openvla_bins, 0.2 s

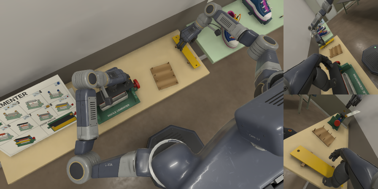R 256 -284 1171, -3 32 95, -86 47 -18, 62, tips 15 8 125, 24 86 126, 7 85 125, -10 40 66, -21 39 59. L -99 -36 916, -2 31 95, -82 54 -20, 35, tips 15 -22 124, 23 -72 125, 6 -72 125, -10 -40 66, -22 -39 59. Base. Camera 1908, 2 -32 -95

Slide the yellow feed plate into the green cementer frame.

127 131 135 128 128 128 166 128 128 128 128 128 128 128 128 128 128 128 128 128 128 128 128 128 128 128 128 128 95 128 128 128 128 128 128 128 128 128 128 128 128 128 128 128 128 128 128
